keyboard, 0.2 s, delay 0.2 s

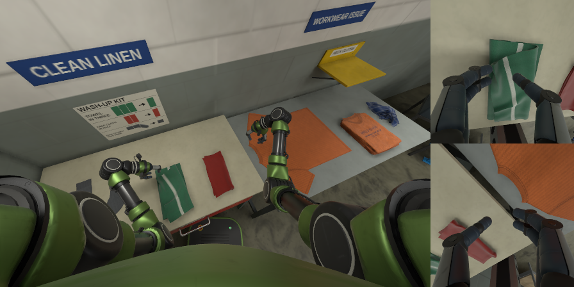R 243 731 491, 0 100 0, 96 0 -27, 36, tips 0 -27 145, 12 26 147, -12 26 146. L -345 774 292, 11 98 16, 92 -16 35, 35, tips 0 27 145, 12 -25 146, -12 -26 146. Base. Camera 1746, 0 85 53, 100 0 0

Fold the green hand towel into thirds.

L> a1 x1
